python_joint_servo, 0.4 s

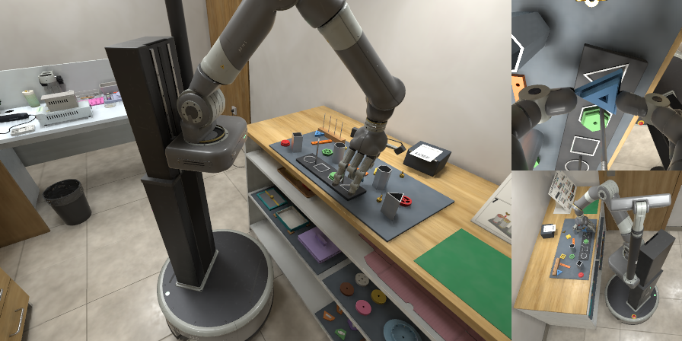R joints 4 33 13 106 -22 52 125, 580 64 86, -3 2 -100, -58 -82 0, 36, tips 0 -31 158, 30 95 176, 0 28 160, -30 95 176. Torso joints 775. Base. Camera 406 -703 605, -20 79 -58, 97 23 -2
arm.servo_j([0.079, 0.573, 0.235, 1.846, -0.382, 0.901, 2.176])
arm.gripper.move(0.036)
arm.move_thumb(0.000, -0.031, 0.158)
arm.move_index(0.030, 0.095, 0.176)
arm.move_middle(0.000, 0.028, 0.160)
arm.move_ring(-0.030, 0.095, 0.176)
torso.move(0.775)
base.move(0.000, 0.000, 0.000)

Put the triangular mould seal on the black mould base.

arm.servo_j([0.046, 0.596, 0.183, 1.918, -0.312, 0.778, 2.371])
arm.gripper.move(0.021)
arm.move_thumb(0.000, -0.025, 0.156)
arm.move_index(0.030, 0.096, 0.176)
arm.move_middle(0.000, 0.018, 0.156)
